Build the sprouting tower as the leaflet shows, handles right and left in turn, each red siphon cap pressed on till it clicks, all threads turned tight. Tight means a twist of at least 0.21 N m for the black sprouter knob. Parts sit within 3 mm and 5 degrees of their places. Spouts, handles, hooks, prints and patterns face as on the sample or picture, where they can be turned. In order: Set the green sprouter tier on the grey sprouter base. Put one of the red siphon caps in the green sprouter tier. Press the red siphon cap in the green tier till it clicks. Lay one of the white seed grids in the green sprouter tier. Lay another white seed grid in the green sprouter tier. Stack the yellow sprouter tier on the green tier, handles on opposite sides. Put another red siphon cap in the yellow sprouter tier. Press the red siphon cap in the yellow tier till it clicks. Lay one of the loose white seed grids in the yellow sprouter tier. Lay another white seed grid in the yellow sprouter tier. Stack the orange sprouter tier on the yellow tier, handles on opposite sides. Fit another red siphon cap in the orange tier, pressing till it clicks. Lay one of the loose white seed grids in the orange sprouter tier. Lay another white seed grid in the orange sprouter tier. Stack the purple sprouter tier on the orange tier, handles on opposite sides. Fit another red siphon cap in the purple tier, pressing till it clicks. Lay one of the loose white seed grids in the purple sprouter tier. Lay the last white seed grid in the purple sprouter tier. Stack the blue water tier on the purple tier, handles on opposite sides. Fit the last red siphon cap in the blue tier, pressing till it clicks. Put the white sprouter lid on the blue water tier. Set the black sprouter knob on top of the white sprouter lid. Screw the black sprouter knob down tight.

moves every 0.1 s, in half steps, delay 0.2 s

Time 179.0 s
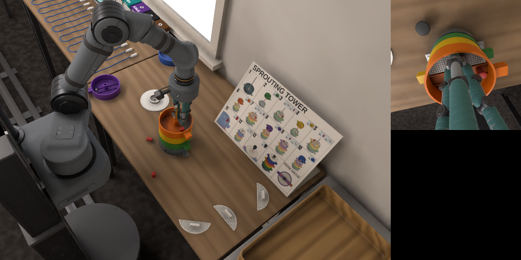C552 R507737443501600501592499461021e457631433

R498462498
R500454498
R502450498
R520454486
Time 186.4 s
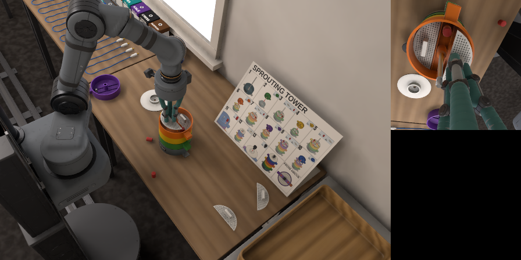C552 R496728434500600500512500401014e444625428

R498532498
R500530498500500500500
R500522500
R500514502
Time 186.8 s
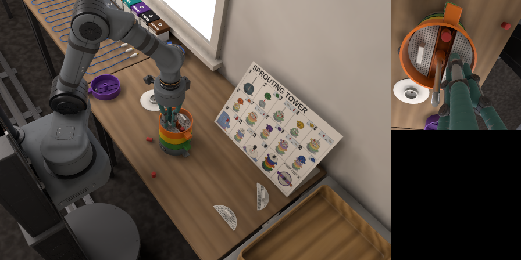C552 R496734434500600500513500401014e447627429

hold
hold
hold
R500502500500500500510
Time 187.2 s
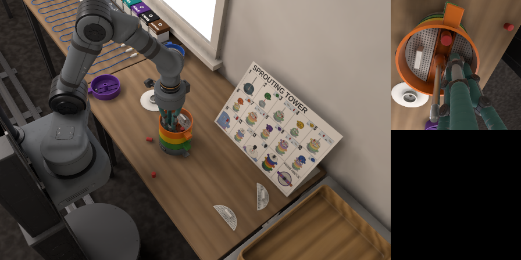C552 R496738434500600500513500401014e449627429

R500502500500500500507
hold
hold
R502494500
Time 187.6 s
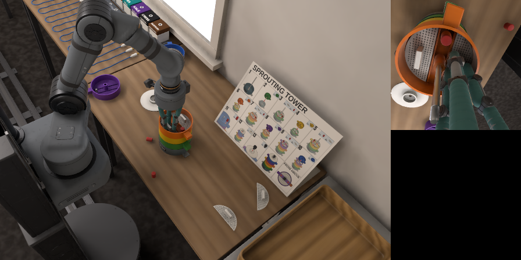C552 R495738434500600500513500401021e449628429

R502488500
R500478500
R498466500
R500456500
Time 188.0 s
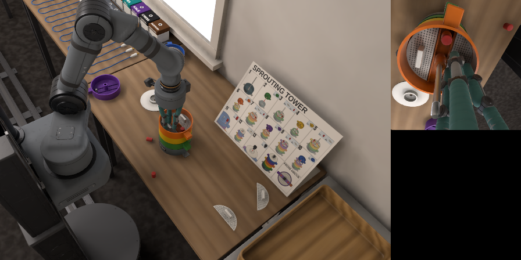C552 R496736434500600500513500401021e448627429

R500450500
R490456510500498500500
R468470528500494500500
R448492548500488500500
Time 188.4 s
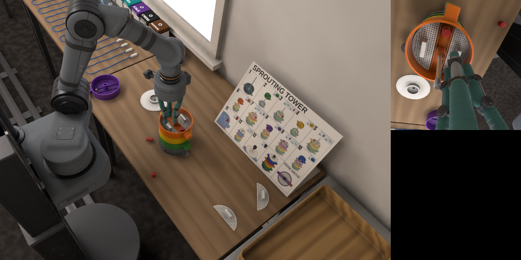C552 R496726434500600500513500401021e444625428

R434518560500486502500
R428534566500484502500
R428540566500484500500
R428540568500484500500
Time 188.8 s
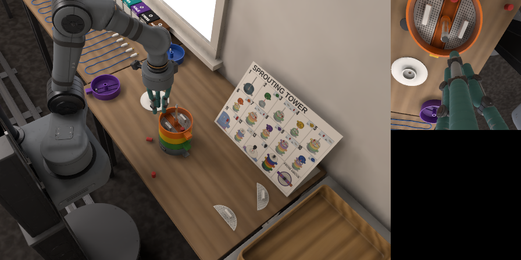C552 R484727445500600500522500402021e435623430

R428540566500484500500
R430540566502484500500
R428540566502486502500e474516528
R428540566502486502500e478520534
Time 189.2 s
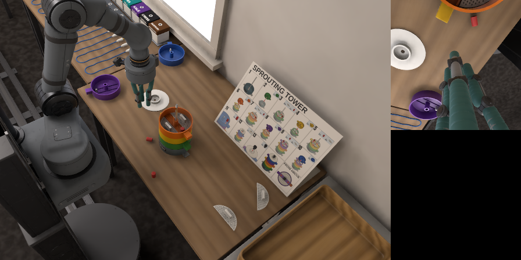C552 R468735459501600499533499406021e429624435

R428540564502484500500
R430540566502484500500
R430540566502484500500
R430540566502484500500
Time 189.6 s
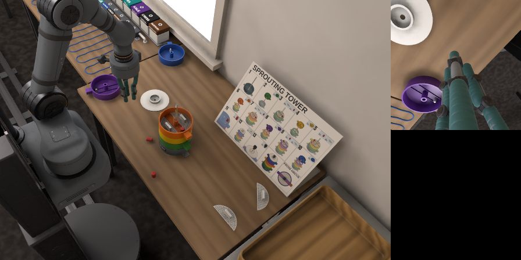C552 R453744473500600499544499410021e424628442

R430538564502486502500
R442532554502488502500
R458524540502490500500
R476514524502494500500
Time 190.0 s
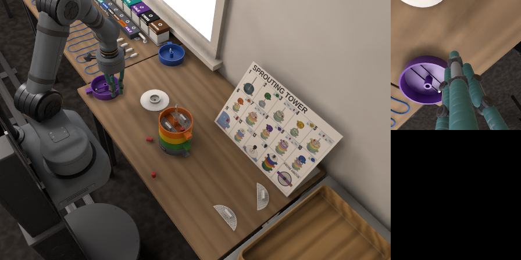C552 R438753487500600499553499415021e419633453

R490506510
hold
hold
hold
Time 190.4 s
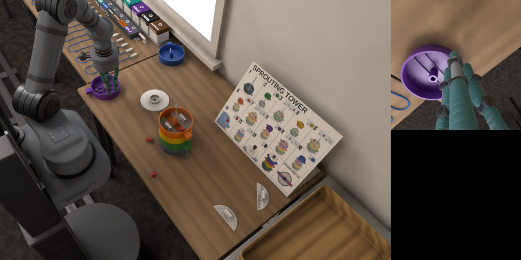C552 R433756491500600500557500418021e417636457

R500514500500500500503
R500530500
R500534500
R500530500
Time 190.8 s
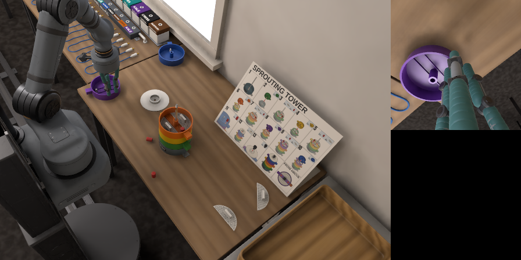C552 R433758491500600500557500418024e417637458

R500528500
R500526500
R500514500
hold
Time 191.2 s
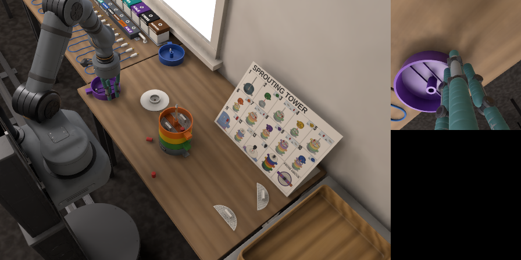C552 R433764491500600500557500418024e419641462

hold
hold
R500500500500500500476
hold
hold
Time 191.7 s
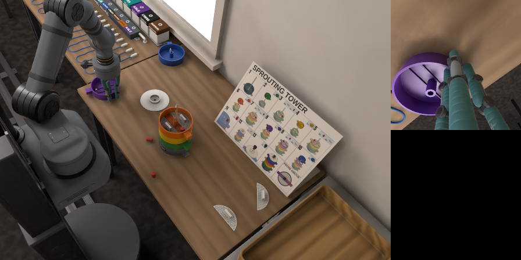C552 R433765491500600500557500418024e419642462

hold
hold
hold
hold
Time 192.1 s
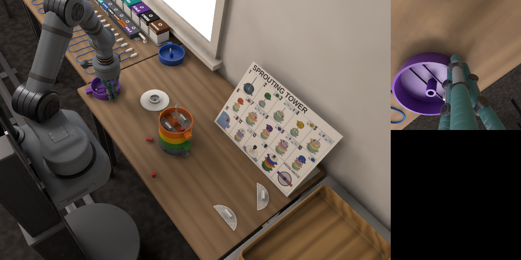C552 R433765491500600500557500418009e419642462

hold
hold
R500492500
R500482500
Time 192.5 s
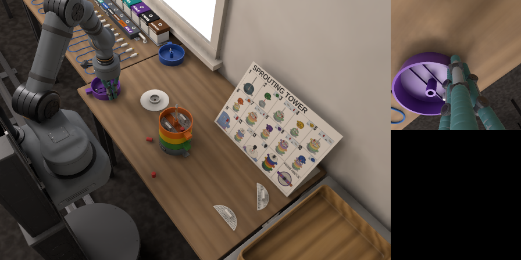C552 R433765491500600500557500418007e419642462

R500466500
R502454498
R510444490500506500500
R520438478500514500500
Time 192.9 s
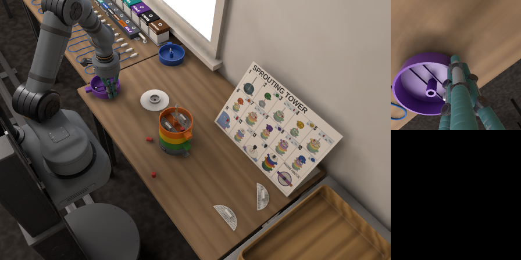C552 R433762491500600500557500418007e418639460

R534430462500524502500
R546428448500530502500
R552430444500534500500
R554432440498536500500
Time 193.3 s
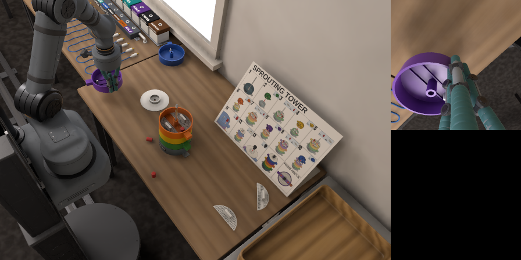C552 R437748487500600500548500412007e417631451

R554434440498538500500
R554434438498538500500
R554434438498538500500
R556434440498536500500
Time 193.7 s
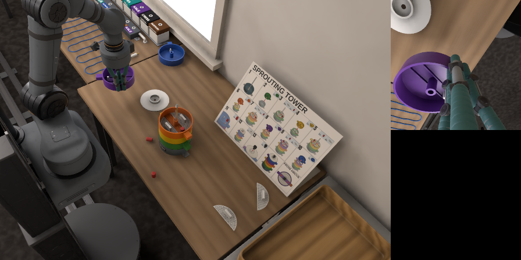C552 R449733474500600501524501403010e417624437

R556436440498536500500
R556440440498538502500
R556444438498538502500
R556450438498536500500
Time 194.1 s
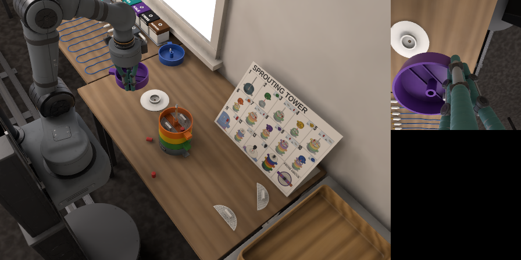C552 R460719461500600501497501400008e416621429

R556458440498536500500
R556466440498538500500
R556480440498538500500
R554492440498536500500
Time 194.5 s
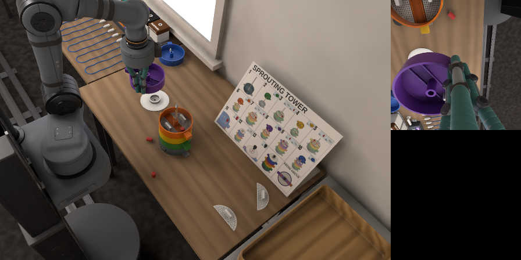C552 R472708448500600501470501405007e418621426

R554502440500536500500
R554506440500534498500
R544506452500528498500
R530504466498522500500
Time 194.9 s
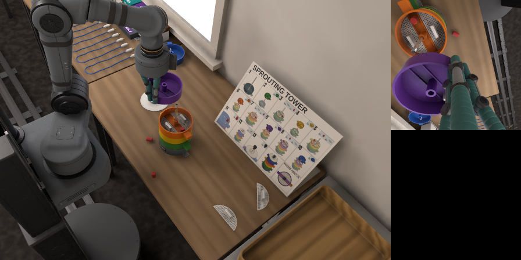C552 R484705435499600501445500417007e426621426

R516502482498512500500
hold
hold
hold
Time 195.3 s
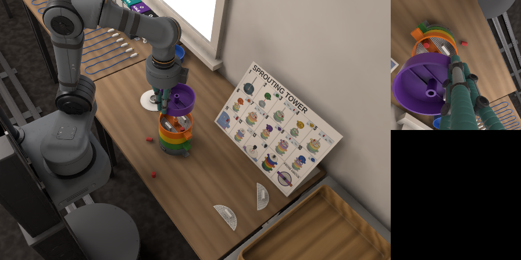C552 R491707427499600500432499427007e433621426

hold
R500506500502502498500
R500512500
R500512500
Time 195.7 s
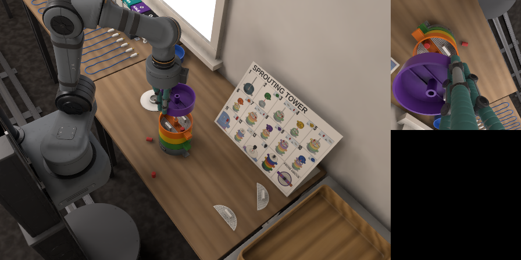C552 R491706427500600500432500427007e433621426

R500512502
R500516500
R498518500
R500516500
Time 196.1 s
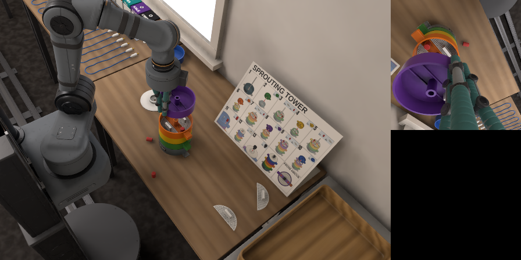C552 R491709428500600501431501427007e433621426

R500514500
R500508500
hold
hold
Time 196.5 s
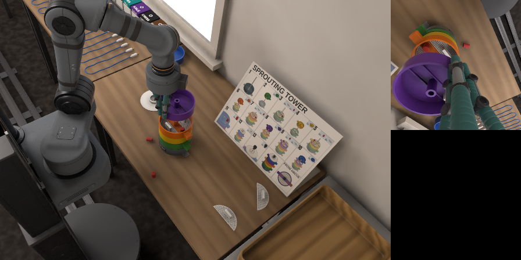C552 R491713428500600501431501427007e434621426

R500522500
R500548500
R500560500
R500558500500500498500
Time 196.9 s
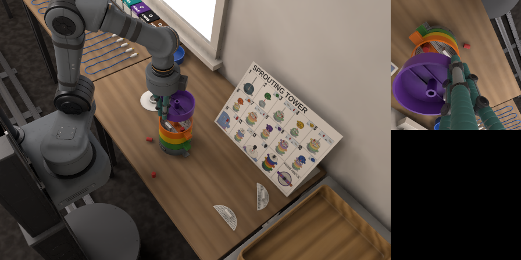C552 R491715427500600501431501427007e434622426

R500544500
R500530500
R500518500
R500510500
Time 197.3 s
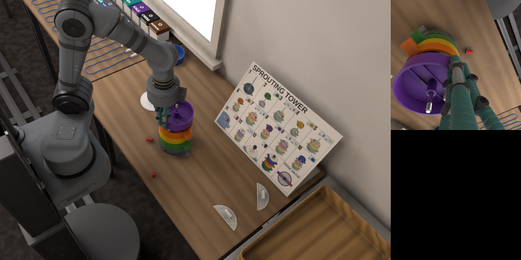C552 R491727427500600500431500428007e439623426

R500504500
hold
hold
R500500500500500500513
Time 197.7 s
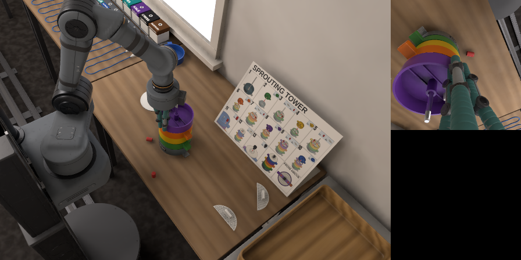C552 R491730427501600500431501427007e441623426

hold
hold
hold
R500498500
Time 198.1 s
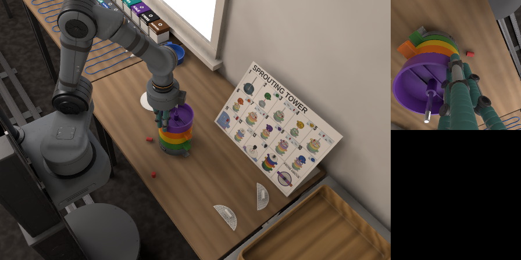C552 R491730427501600500431501428016e441623426

R500492500
R500484500
R500472500
R500462500
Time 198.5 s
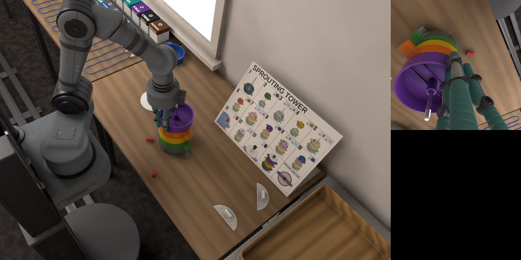C552 R491729427501600500431501428020e440623426

R500454500
R498452496
R494472478500498502500
R490500458500496502500
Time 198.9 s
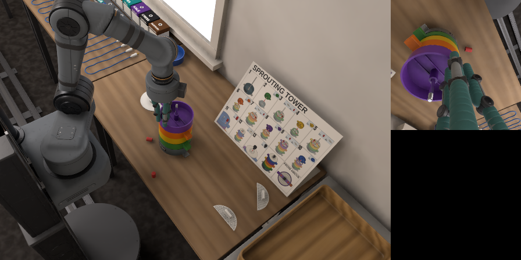C552 R491720427501600500431501427020e436622426

R488536444498496500500
R488564440498496500500
R486578444498496500500
R488584446498494500500
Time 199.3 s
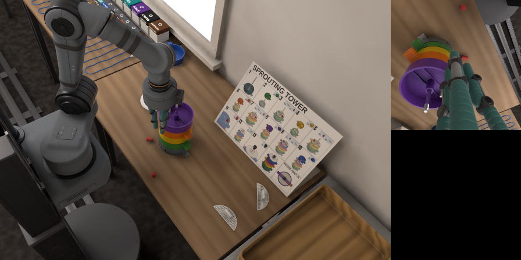C552 R488723418501600500433501426020e435621425

R488584450
R490586452498496500500
R490584454498496500500e556528462
R490578458498496500500
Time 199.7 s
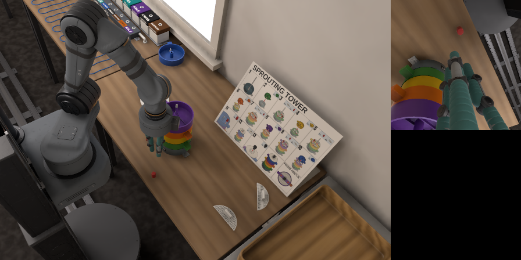C552 R486741407500600500435500424020e445623420

R492560468
R496540478498498498500
R498520490
R498506498
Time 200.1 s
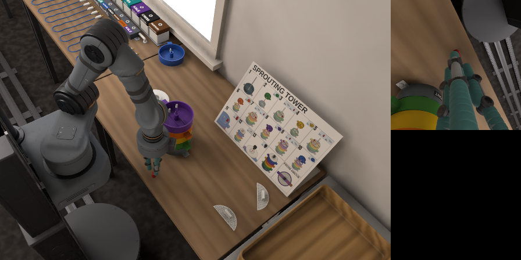C552 R484756399500600499437500422020e457630412

hold
hold
R500518498500500500508
R500534498
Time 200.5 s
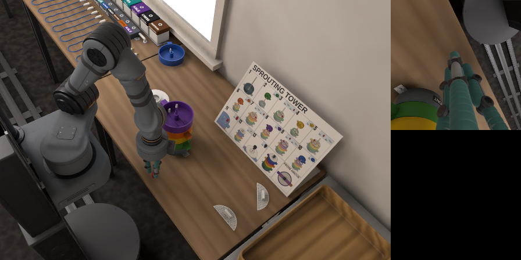C552 R484757398501600499438500422020e458631410

R500538500
R502530500
R500518500
hold
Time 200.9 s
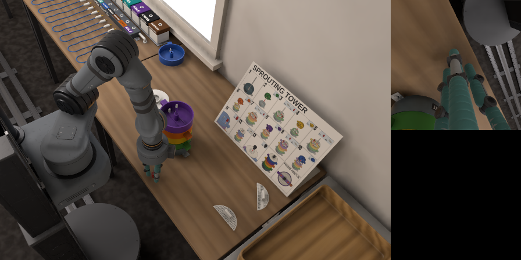C552 R484764398501600499438500422028e463634408

hold
hold
R500500500500500500489
hold
hold
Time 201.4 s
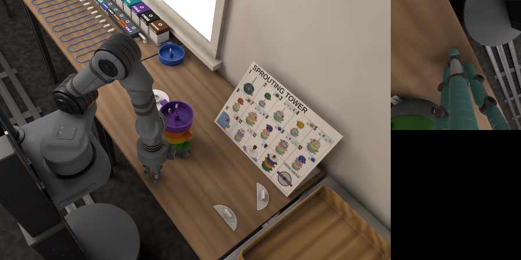C552 R484765398501600499438500422028e464636407

hold
hold
hold
R500494500500500500497
R500486500500500500497
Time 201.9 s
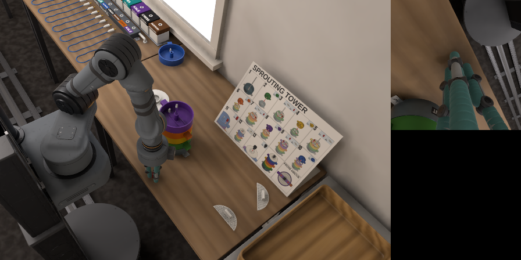C552 R484765398501600499438500422020e464636407

R500474500500500500497
R500462500
R502448504
R504434512
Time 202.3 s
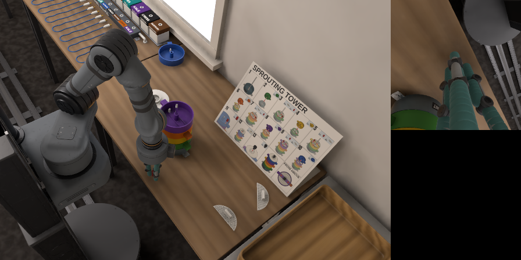C552 R484761398501600499438500422019e462634408

R506420524500502500500
R508410536500504502500
R512406546500504502500
R514406552500504500500
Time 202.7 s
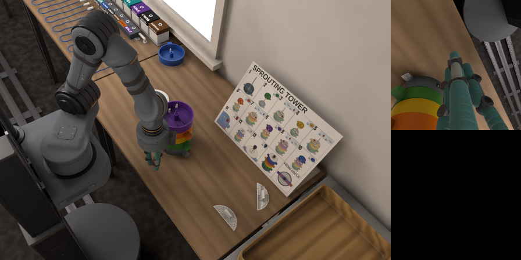C552 R485746402501600499437500422019e451626415

R516408560500504500500
R516416570502506502500
R520430580502506502500
R524448592500508502500
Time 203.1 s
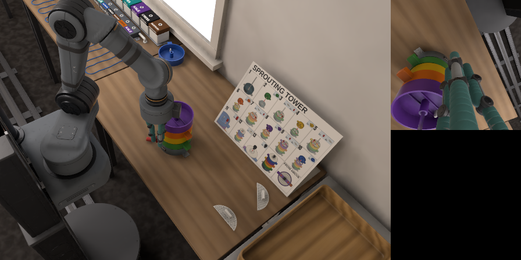C552 R488726413501600498435499424019e438622423

R526470598500508500500
R528494602502508500500
R522512590502506500500
R516518566502506500500
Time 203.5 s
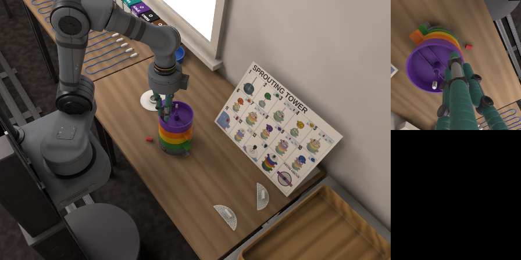C552 R493716433501600497431498428019e436622427

R510514540
R506508518
hold
hold
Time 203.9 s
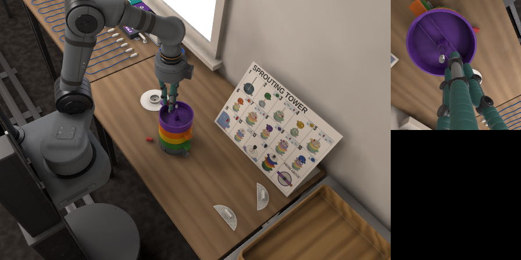C552 R496719445500600497428498431019e442624431

hold
R500510500502502500490
R502522500504502500490
R502524500504502500490
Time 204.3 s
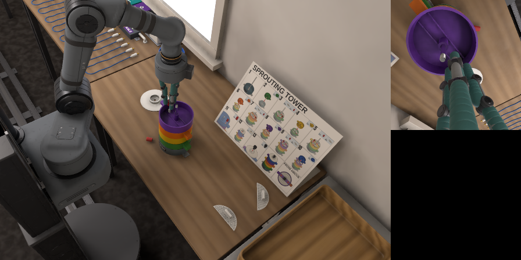C552 R496719445500600498428499431019e442624431

R500520500
R500514500500500500500
R500512500
R500514500
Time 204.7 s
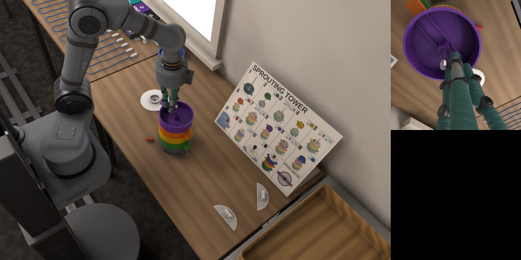C552 R496724445500600500427500432019e444624431

R500516500
R500514500
R498514500
R498516498
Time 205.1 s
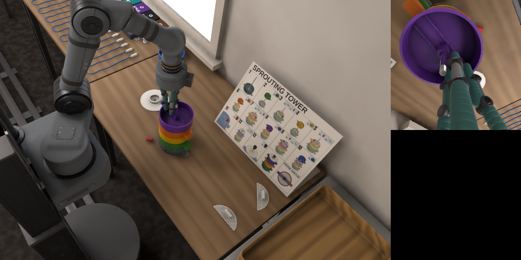C552 R496727445500600500427500431019e445625432

R500518498
R500518500
R500520500
R500520500
